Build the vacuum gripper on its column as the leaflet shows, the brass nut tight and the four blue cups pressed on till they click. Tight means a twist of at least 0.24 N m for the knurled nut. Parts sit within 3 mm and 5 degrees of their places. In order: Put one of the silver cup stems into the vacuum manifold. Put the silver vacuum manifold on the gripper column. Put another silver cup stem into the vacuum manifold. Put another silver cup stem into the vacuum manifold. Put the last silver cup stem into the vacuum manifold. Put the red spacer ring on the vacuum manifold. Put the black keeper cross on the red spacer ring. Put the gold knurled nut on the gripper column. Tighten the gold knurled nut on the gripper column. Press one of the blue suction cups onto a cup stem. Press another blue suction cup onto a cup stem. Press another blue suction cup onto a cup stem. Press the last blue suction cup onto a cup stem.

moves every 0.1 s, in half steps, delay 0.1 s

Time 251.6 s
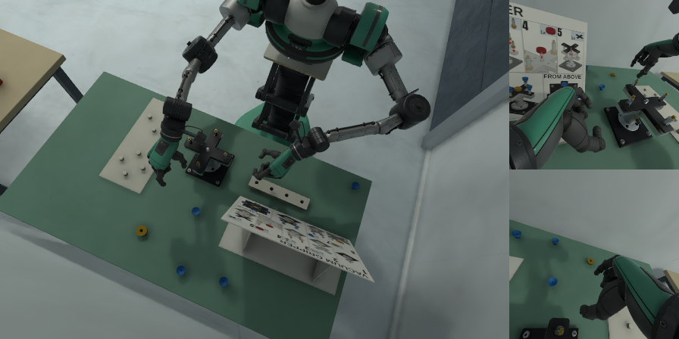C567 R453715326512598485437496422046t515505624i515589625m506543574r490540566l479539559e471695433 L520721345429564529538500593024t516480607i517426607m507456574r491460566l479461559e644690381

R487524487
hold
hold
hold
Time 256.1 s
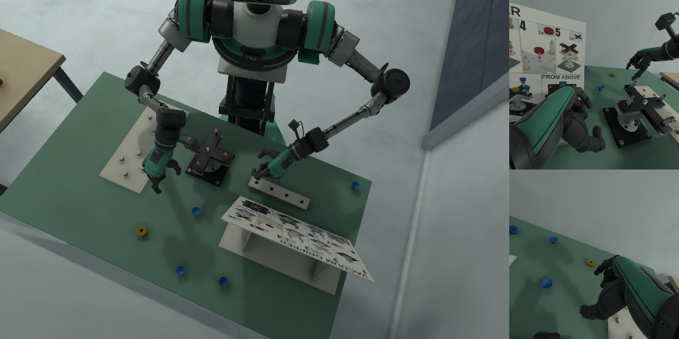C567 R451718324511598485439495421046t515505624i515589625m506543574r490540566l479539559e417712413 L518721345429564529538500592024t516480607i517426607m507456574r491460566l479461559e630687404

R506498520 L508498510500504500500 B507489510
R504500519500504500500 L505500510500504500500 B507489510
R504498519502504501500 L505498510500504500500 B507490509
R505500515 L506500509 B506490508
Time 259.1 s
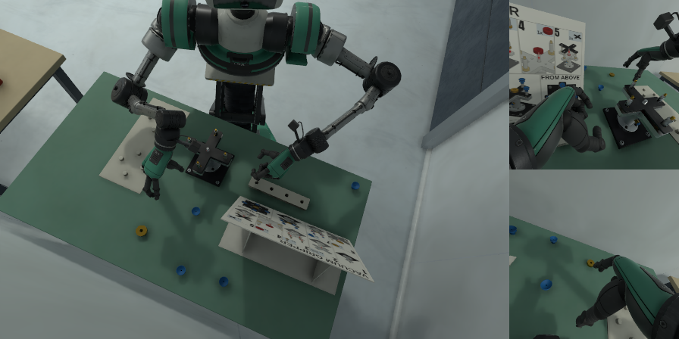C567 R450718324511598485439495421096t515488623i524605625m506606625r490540566l479539559e408715403 L518721344429564529539500592024t516480607i517426607m507456574r491460566l479461559e624687410

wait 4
R486508482502492501500t500510502i500496501m500496500
R469518459504484505500t500515502i500490501m500491500
R454526438506476506500t500516501i500489500m500488500
R446530424505472508500t500512500m500488500
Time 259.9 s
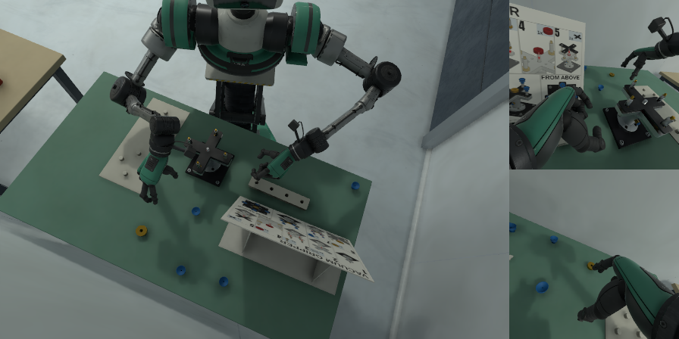C567 R445721317509599489447496415079t515502625i524594626m506598625r490540566l479539559e407713404 L518720345429564529539500592024t516480607i517426607m507456574r491460566l479461559e624687410

R440536415505472508500t500510500i500492499m500488500
R436538413505472508500t500507500i500489500m500488500
R437542416505470508500t500504500i500499500m500497500
R443546422503470507500t500508499i499500500m500500499r500500499
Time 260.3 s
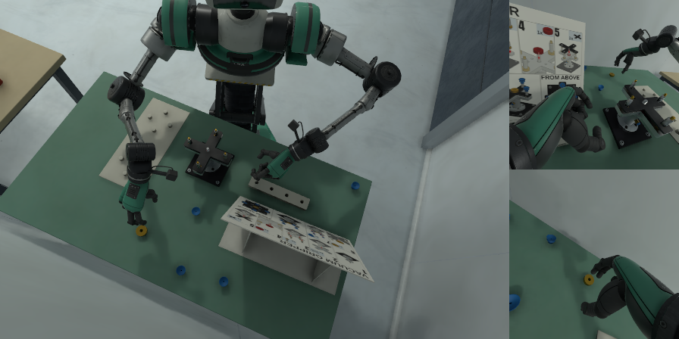C567 R432729300505600496466498406058t515512625i524584626m506584625r490540566l479539559e408709400 L518721344429564529539500592024t516480607i517426607m507456574r491460566l479461559e624687410

R458544443503472507500t500501500i500498500m500498500r499500500
R477538465503474507500t500501500m500495500
R491536485503478507500i500495500
R499536494501484506500i500499500m501500500
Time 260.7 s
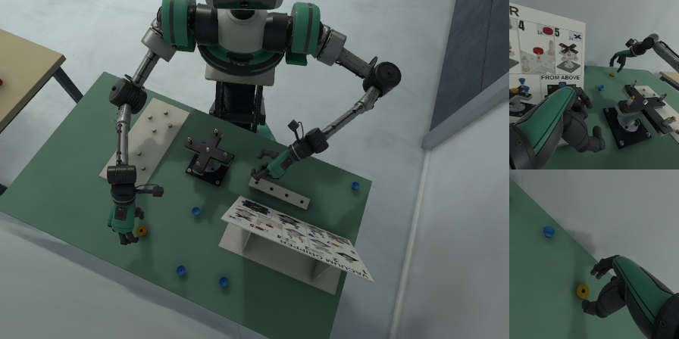C567 R426737291501600500484500401053t515514624i524582626m506581625r489540566l479539559e411707396 L518721344429564529539500592024t516480607i517426607m507456574r491460566l479461559e624687410

R500526500t500506500i500498500m500498500r501500499
Rt499500500i500498500m500498500r501500500
Rt500503500
Rt500497500
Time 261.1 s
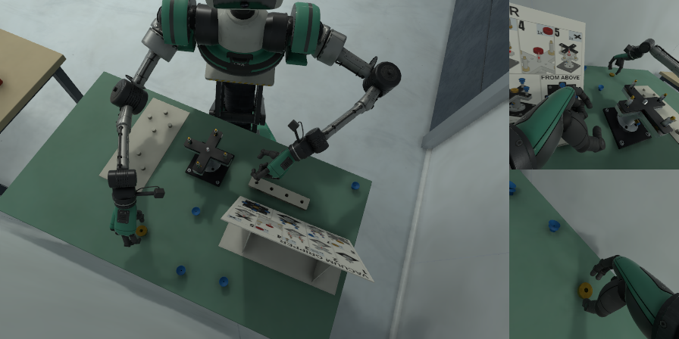C567 R426741291500600500487500401049t515516624i524580626m506580625r490540566l479539559e411708397 L518721344429564529539500592024t516480607i517426607m507456574r491460566l479461559e624687410

Ri500499500
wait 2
R500512500500498500500
R498524499
R500528500
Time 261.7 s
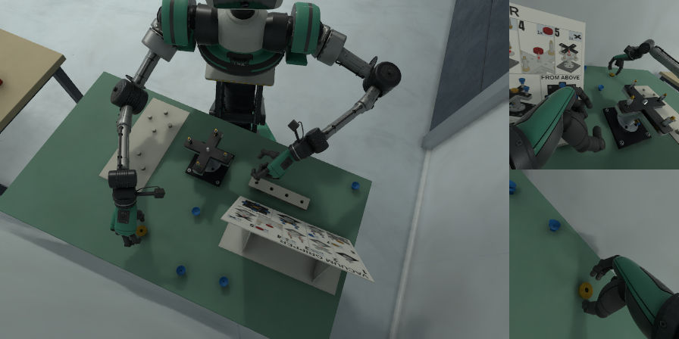C567 R426743291500600500488500401050t515514624i524579626m506580625r490540566l479539559e412709397 L518721344429564529539500592024t516480607i517426607m507456574r491460566l479461559e624687410

R500522500t500503500i500497500m500497500
R500518500t500505500i500495500m500495500
R500514500i500495500m500495500
R500508500t500504500i500495500m500495500
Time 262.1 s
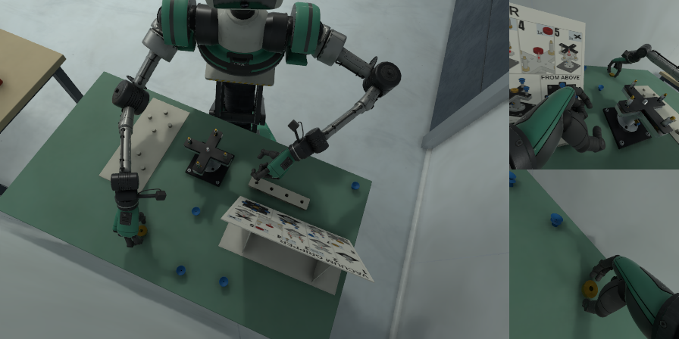C567 R426747291500600500488500401042t515518624i523575626m506575625r490540566l479539559e412711398 L518721344429564530539500592024t516480607i517426607m507456574r491460566l479461559e624687410

Rt500504500i500495500m500495500
Rt500504500i500494500m500495500
Rt500504500i500494500m500495500
Rt500501500i500494500m500495500
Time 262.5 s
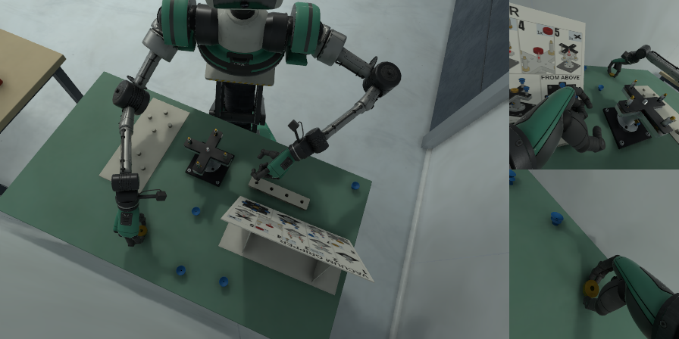C567 R426748291500600500488500401032t515522625i524568626m506569625r490540566l479539559e412711398 L518720344429564529539500592024t516480607i517426607m507456574r491460566l479461559e624687410

Rt500499500i500497500m500499500
Rt500505499i500498499m500499499
Rt501511498i500497499m500498499r500500498l500500498
Rt501514497i499496498m500496498r500500497
Rm500495498l501500497
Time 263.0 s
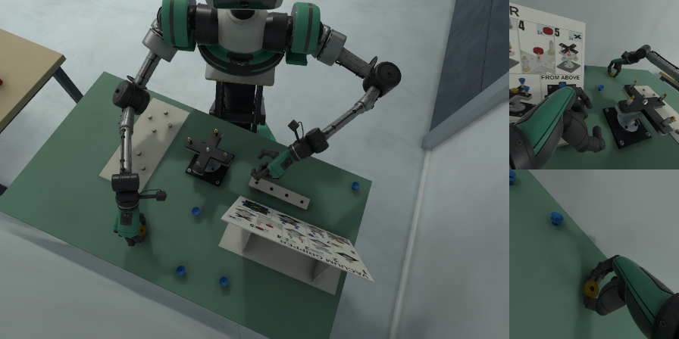C567 R426748291500600500488500401030t515523624i524567625m506568625r490540565l478540558e412711398 L518721344429564530539500592024t516480607i517426607m507456574r491460566l479461559e624687410

R500496500i499493498m500494498r500500497
R500480500500498500500r500500497l501501498
R501460503500496500500l500500498
R503438507500494500500i499494499r500500497l500500498e486476496
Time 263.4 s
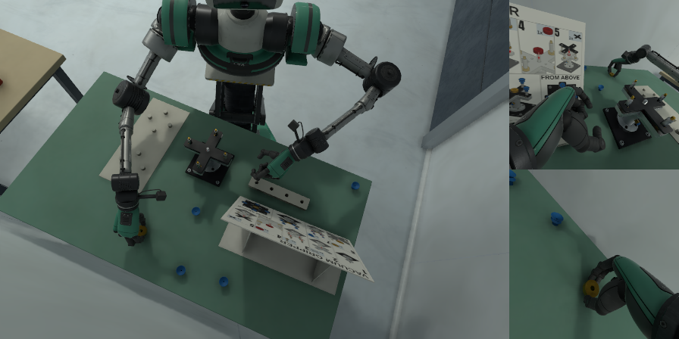C567 R426745291500600500489500401029t515524624i524567625m506568625r491540561l479540555e412710397 L518721344429564530539500592024t516480607i517426607m507456574r491460566l479461559e624687410

R509424513500492500500
R518410528500490500500r500501497l500501498
R527404543501490498500
R534402552501490498500
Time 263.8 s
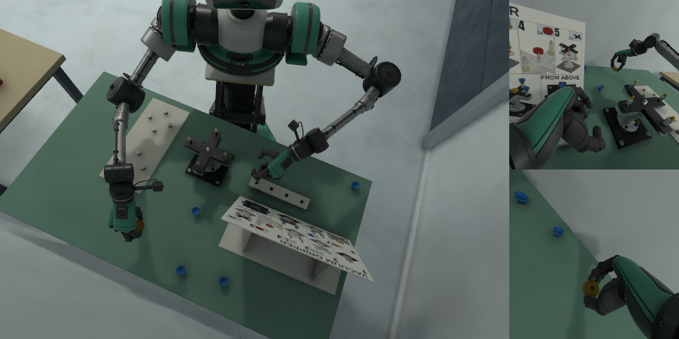C567 R428729295500600500495500400029t515524624i524567625m506568625r491540558l479540553e407705398 L518721344429564530539500592024t516480607i517426607m507456574r491460566l479461559e624687410

R538406559502492501500r499501499l500501498
R545416568502490501500
R551428577501488498500
R556444584501488498500r500501499
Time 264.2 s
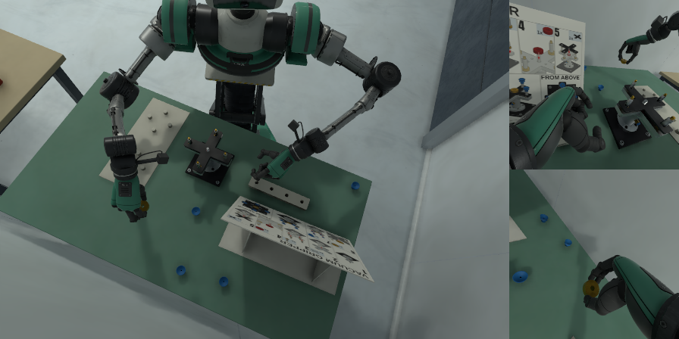C567 R437711308500600499501499400029t515524624i524567625m506568625r490541557l478542551e403703400 L518721344429564530539500592024t516480607i517426607m507456574r491460566l479461559e624687410

R559458591503490499500e480498516
R561472595503490499500
R564484597503490499500
R564494597503492499500
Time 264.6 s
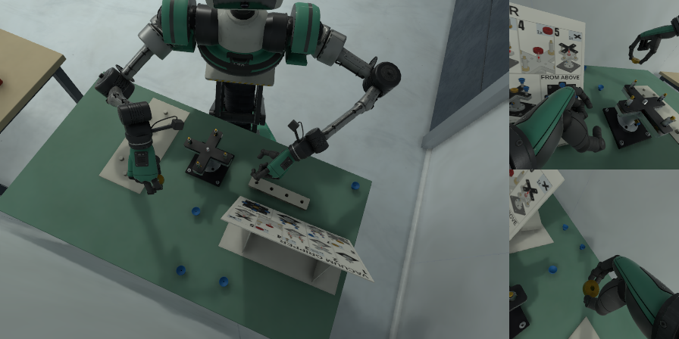C567 R449703326500600499509499400029t515524624i524567625m506568625r490542556l478542551e400704404 L518721344429564530539500592024t516480607i517426607m507456574r491460566l479461559e624687410

R564498597503492499500
R567504596503492499500e488494511
R569506593503492499500e481476507
R564512578503490499500e488476500
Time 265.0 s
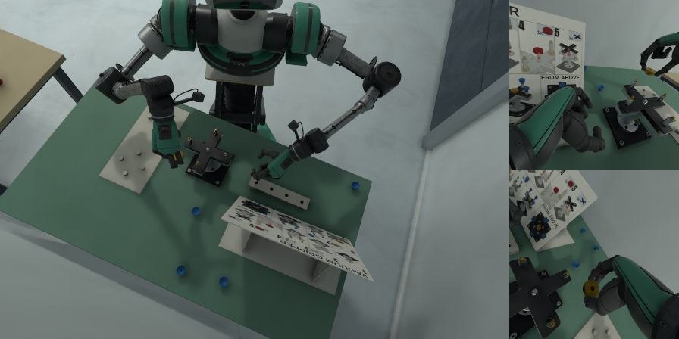C567 R462704346500600500515500401029t515524624i524567625m506568625r490542556l478542551e398702406 L518720344429564530539500592024t516480607i517426607m507456574r491460566l479461559e624687410

R558518558503488499500e503494492
R547522522501490498500
R534524495501494498500
R516518489
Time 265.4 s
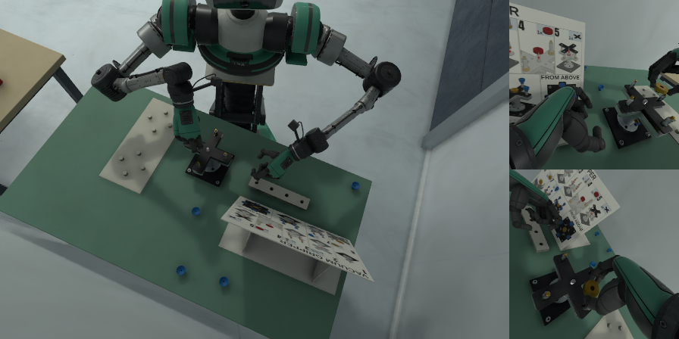C567 R473707356500600500521500402029t515524624i524567625m506568625r490542556l478542551e399703404 L518720344429564530539500592024t516480607i517426607m507456574r491460566l479461559e624687410

hold
hold
R500498500
hold
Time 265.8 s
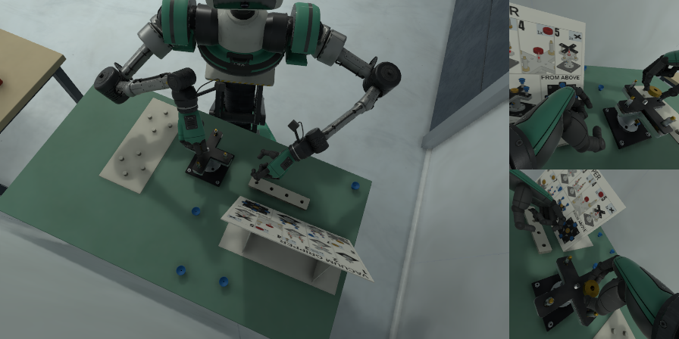C567 R474709355500600501522501402029t515524624i524567625m506568625r490542556l478542551e400703404 L518720344429564529539500592024t516480607i517426607m507456574r491460566l479461559e624687410

hold
hold
R502500501
R506502501
R509502501
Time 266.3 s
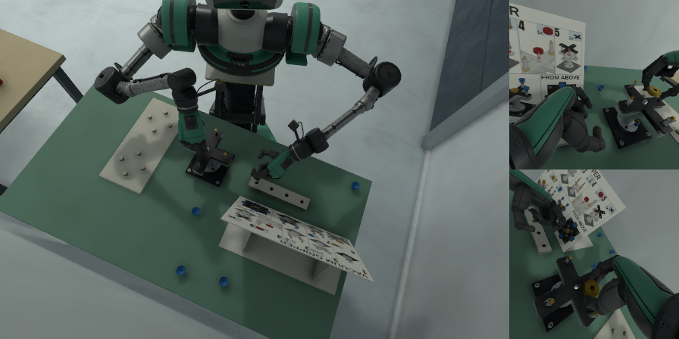C567 R475709354500600501522501402029t515524624i524567625m506568625r490542556l478542551e400703404 L518720344429564529539500592024t516480607i517426607m507456574r491460566l479461559e624687410

R509502501
R511504502
R511504502
R509504501
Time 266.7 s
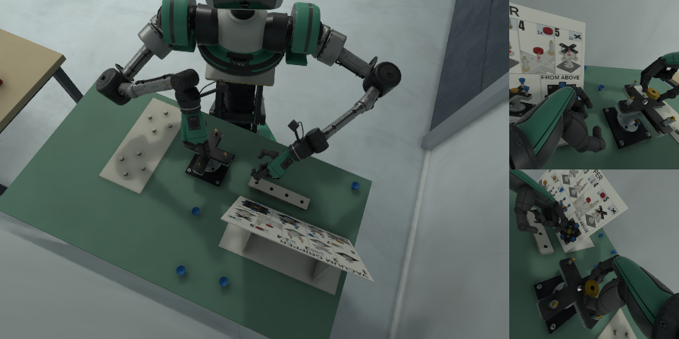C567 R477710355500600501522501402029t515524624i524567625m506568625r490542556l478542551e401704403 L518721344429564530539500592024t516480607i517426607m507456574r491460566l479461559e624687410

R509502501
R508504503
R508504503
R508506503
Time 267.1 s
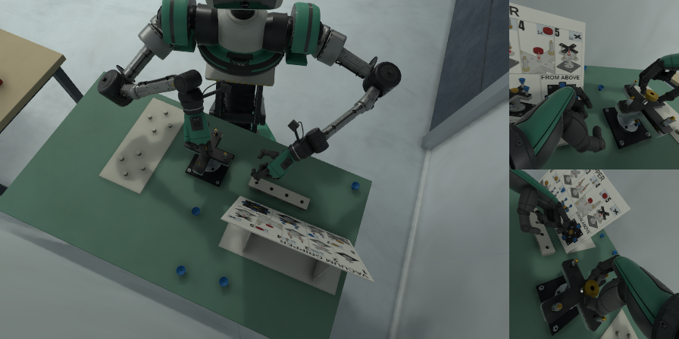C567 R479711355500600501522501402029t515524624i524567625m506568625r490542556l478542551e402705402 L518721344429564530539500592024t516480607i517426607m507456574r491460566l479461559e624687410

R507506500
R504508500
R502508501
R499508502
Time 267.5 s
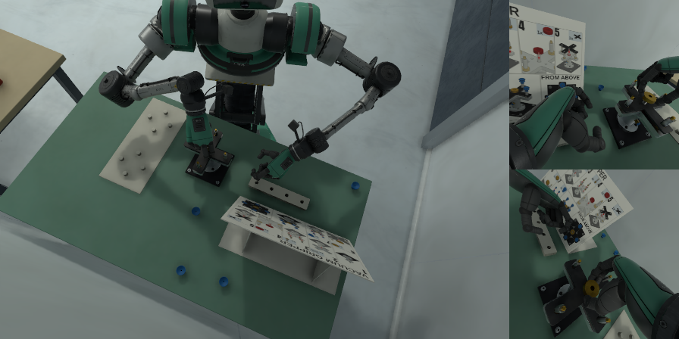C567 R480713355500600501522501402029t515524624i524567625m506568625r490542556l478542551e403705402 L518721344429564530539500592024t516480607i517426607m507456574r491460566l479461559e624687410

R500508500
R500508500
hold
hold
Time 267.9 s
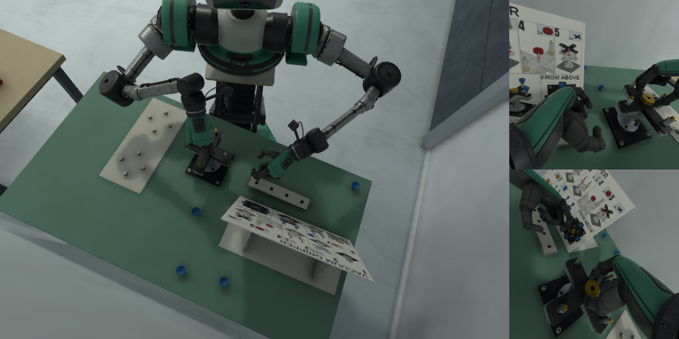C567 R480714355500600501522500402029t515523624i524566625m506568625r490542556l478542551e402706403 L518720345429564529539500592024t516480607i517426607m507456574r491460566l479461559e624687410

R500500500
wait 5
R502500501500546500500e515476472
R502500501502588501500t501513497i499493498r500501500e533444443
R502498501500596500500m500494498e535412437
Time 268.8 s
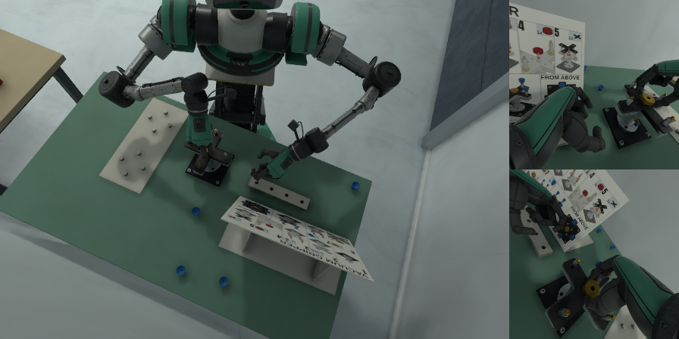C567 R480715355501600501492501400029t514524624i524566625m506568625r490542556l478542551e406701397 L518720344429564529539500592024t516480607i517426607m507456574r491460566l479461559e624687410

R502498501499584502500t503513497m500493498e524378447
R502498501499574502500t503510499i499495499m500494499e524360458
R497496501499552502500t502504500i500498500m500497500e519396477
R496496500t500499500i500501500m499500500e506444494
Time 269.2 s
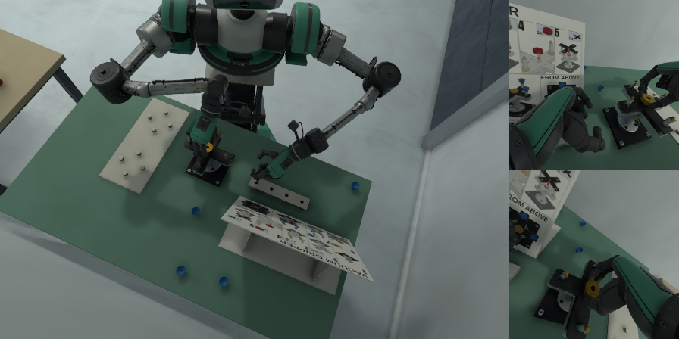C567 R480715355500600500445500417029t514523624i524567626m507569626r490543556l478542551e410678389 L518720344429564529539500592024t516480607i517426607m507456574r491460566l479461559e624687410

R496498500500468500500t500499500m500501500e466470524
R497498501502418501500t500498499i500502499m500502499
R496498502502390501500t500498500i500503500m500503500
R497498501501382498500i500503500m500503500e414510585
